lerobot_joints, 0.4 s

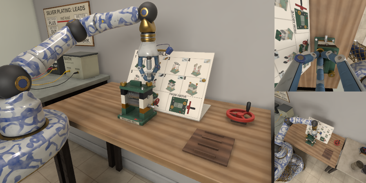R joints -11 64 -96 88 65 97 128, 456 -285 184, 1 0 -100, -89 46 -1, 6, tips 0 -11 147, 9 6 146, -10 6 147. Torso joints 472. Base. Camera -169 -658 383, 77 54 -33, 56 -83 -4
{"j1.pos": -11.3, "j2.pos": 64.3, "j3.pos": -96.5, "j4.pos": 87.9, "j5.pos": 65.0, "j6.pos": 96.6, "j7.pos": 128.0, "grip.pos": 4, "thumb_x.pos": 0.0, "thumb_y.pos": -11.1, "thumb_z.pos": 147.3, "index_x.pos": 9.1, "index_y.pos": 5.7, "index_z.pos": 146.4, "middle_x.pos": -9.8, "middle_y.pos": 5.5, "middle_z.pos": 147.1, "t1.pos": 471.9, "forward.pos": 0.0, "left.pos": 0.0, "turn_left.pos": 0.0}

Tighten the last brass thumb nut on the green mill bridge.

{"j1.pos": -11.4, "j2.pos": 62.1, "j3.pos": -93.8, "j4.pos": 87.8, "j5.pos": 62.7, "j6.pos": 94.5, "j7.pos": 106.7, "grip.pos": 4, "thumb_x.pos": 0.0, "thumb_y.pos": -10.7, "thumb_z.pos": 147.3, "index_x.pos": 9.0, "index_y.pos": 5.7, "index_z.pos": 146.1, "middle_x.pos": -8.7, "middle_y.pos": 5.2, "middle_z.pos": 147.0, "t1.pos": 473.8, "forward.pos": 0.0, "left.pos": 0.0, "turn_left.pos": 0.0}
